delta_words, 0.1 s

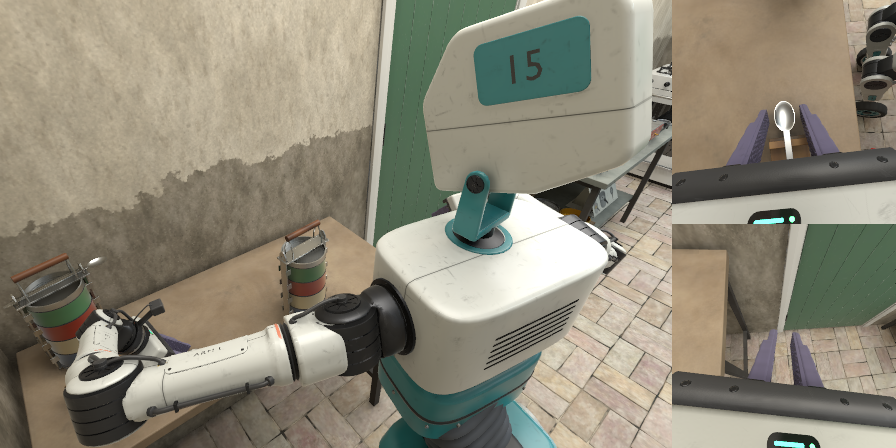R 352 677 1043, -30 75 59, 89 0 45, 22. L -341 806 588, 38 84 40, 73 0 -69, 49. Base. Camera 831, 1 57 82, 100 -2 0

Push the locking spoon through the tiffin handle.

R right 0 L right 0 tipaway 0 B500500500
